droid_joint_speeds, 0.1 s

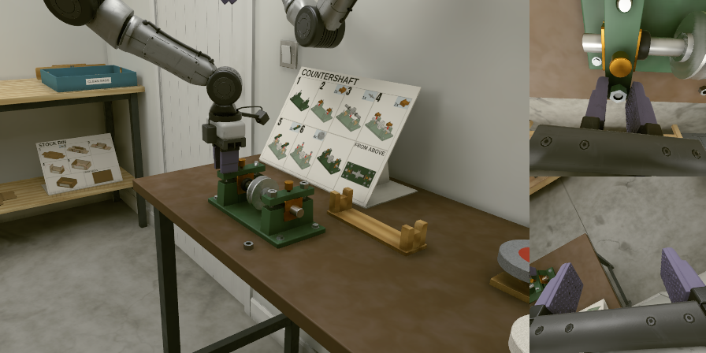R joints 35 1 8 94 48 -108 127, 593 -162 454, 25 72 -64, 94 -34 -1, 94. L joints 57 17 -135 111 33 -62 -154, 196 86 103, 0 0 -100, -99 13 0, 24. Torso joints 753. Base. Camera -651 594 437, 76 -55 -34, -58 -81 2

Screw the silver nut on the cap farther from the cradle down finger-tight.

[-0.01, -0.01, 0.00, 0.01, 0.00, 0.00, 0.01, 0.00, -0.45, 0.39, 0.63, -0.01, -0.06, -0.37, 1.36, 0.74, -0.001, 0.000, 0.000, 0.00]
